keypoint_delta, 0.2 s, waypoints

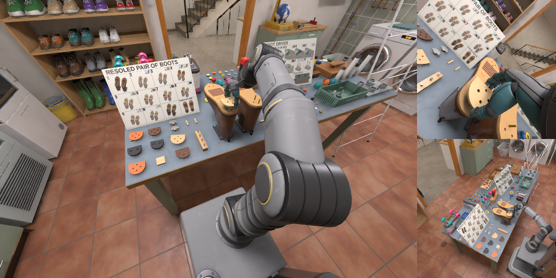R 92 329 477, 0 100 1, -37 -1 93, 54, tips 14 5 105, 18 71 105, 4 71 105. Base. Head -22 50. Camera 553, 0 77 64, 100 0 0

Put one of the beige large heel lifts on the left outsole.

R501504500493500512502501485t501528496i500481497m500490498 B500500500 E500500
